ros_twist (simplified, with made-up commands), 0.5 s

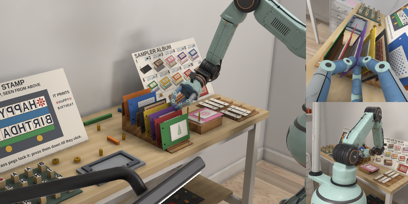R 466 241 118, 11 90 -42, 96 -20 -17, 0, tips 0 -9 145, 5 3 145, -5 2 146. Base. Camera -405 1675 821, 52 -77 -38, -82 -57 1

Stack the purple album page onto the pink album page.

twist: {linear: {x: -0.009, y: -0.135, z: 0.135}, angular: {x: 0.00, y: 0.00, z: 0.00}}
gripper: {position: 0.036}
thumb: {thumb_x: 0.000, thumb_y: 0.000, thumb_z: 0.000}
index: {index_x: 0.000, index_y: 0.000, index_z: 0.000}
middle: {middle_x: 0.000, middle_y: 0.000, middle_z: 0.000}
cmd_vel: {linear: {x: 0.000, y: 0.000}, angular: {z: 0.000}}
